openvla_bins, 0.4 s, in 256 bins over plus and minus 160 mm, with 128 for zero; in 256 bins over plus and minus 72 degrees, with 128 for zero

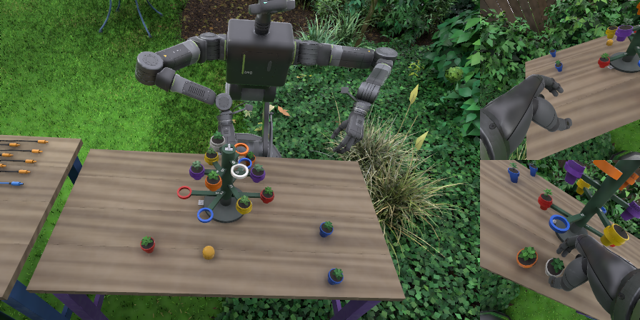R -26 -24 1268, 13 66 74, 1 75 -67, 54, tips 15 13 124, 24 81 125, 7 82 125, -10 41 65, -21 39 59. L 378 -67 1195, -49 59 65, -1 -75 67, 61, tips 15 -9 125, 24 -84 126, 6 -84 126, -10 -40 66, -21 -39 60. Base. Camera 998, 7 -67 -74

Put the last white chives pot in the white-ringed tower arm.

127 136 137 128 128 128 146 128 127 128 128 128 128 128 128 128 128 128 128 128 128 128 128 128 128 128 128 128 161 128 128 128 128 128 128 128 128 128 128 128 128 128 128 128 128 128 128
